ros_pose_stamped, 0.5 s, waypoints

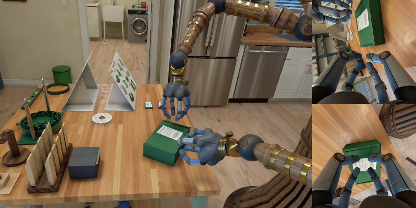R 659 -50 147, -4 10 -99, -33 94 11, 41, tips 0 -31 180, 30 0 179, 0 30 179, -31 0 180. L 606 219 169, 67 -53 -51, -73 -35 -59, 23, tips 0 21 179, 22 0 179, 0 -21 179, -22 0 179. Base. Camera 655 959 748, 9 -87 -48, -99 -13 5
right_pose: {position: {x: 0.6594, y: -0.0501, z: 0.1473}, orientation: {x: 0.169, y: -0.984, z: -0.054, w: 0.010}}
right_gripper: {position: 0.0414}
right_thumb: {thumb_x: 0.0000, thumb_y: -0.0307, thumb_z: 0.1796}
right_index: {index_x: 0.0301, index_y: 0.0003, index_z: 0.1793}
right_middle: {middle_x: -0.0004, middle_y: 0.0303, middle_z: 0.1792}
right_ring: {ring_x: -0.0310, ring_y: -0.0003, ring_z: 0.1797}
left_pose: {position: {x: 0.6063, y: 0.2189, z: 0.1687}, orientation: {x: -0.656, y: 0.570, z: -0.494, w: 0.022}}
left_gripper: {position: 0.0232}
left_thumb: {thumb_x: 0.0000, thumb_y: 0.0215, thumb_z: 0.1791}
left_index: {index_x: 0.0220, index_y: -0.0001, index_z: 0.1791}
left_middle: {middle_x: 0.0002, middle_y: -0.0213, middle_z: 0.1788}
left_ring: {ring_x: -0.0222, ring_y: 0.0003, ring_z: 0.1792}
base: {forward: 0.0000, left: 0.0000, turn_left: 0.000}

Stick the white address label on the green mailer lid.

right_pose: {position: {x: 0.6460, y: -0.1227, z: 0.1714}, orientation: {x: 0.106, y: -0.984, z: -0.136, w: 0.030}}
right_gripper: {position: 0.0394}
right_thumb: {thumb_x: 0.0000, thumb_y: -0.0296, thumb_z: 0.1794}
right_index: {index_x: 0.0294, index_y: 0.0005, index_z: 0.1786}
right_middle: {middle_x: 0.0005, middle_y: 0.0293, middle_z: 0.1792}
right_ring: {ring_x: -0.0303, ring_y: -0.0003, ring_z: 0.1794}
left_pose: {position: {x: 0.6069, y: 0.2179, z: 0.1681}, orientation: {x: -0.656, y: 0.570, z: -0.494, w: 0.022}}
left_gripper: {position: 0.0233}
left_thumb: {thumb_x: 0.0000, thumb_y: 0.0218, thumb_z: 0.1782}
left_index: {index_x: 0.0219, index_y: -0.0001, index_z: 0.1791}
left_middle: {middle_x: 0.0002, middle_y: -0.0216, middle_z: 0.1789}
left_ring: {ring_x: -0.0226, ring_y: 0.0001, ring_z: 0.1788}
base: {forward: -0.0003, left: -0.0002, turn_left: 0.000}
